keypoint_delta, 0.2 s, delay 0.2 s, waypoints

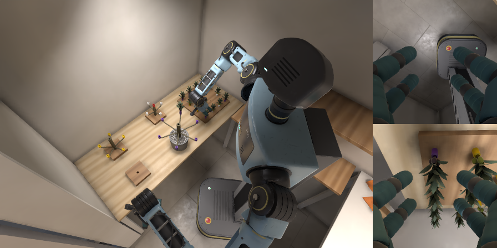R 127 1070 828, 30 91 30, -71 0 70, 47, tips 19 -31 131, 19 31 131, -19 31 131, -19 -31 131. L -127 906 156, 0 100 0, 10 0 100, 39, tips 19 27 131, 19 -28 131, -19 -28 131, -19 28 131. Base. Camera 1201, 1 83 56, 100 -1 0

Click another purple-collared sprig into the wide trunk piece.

R517547516502499497496499504t500500500i500500500m500500500r500500500 L499500500501501504500501495t500500500i500500501m500500501r500500500 B500500500
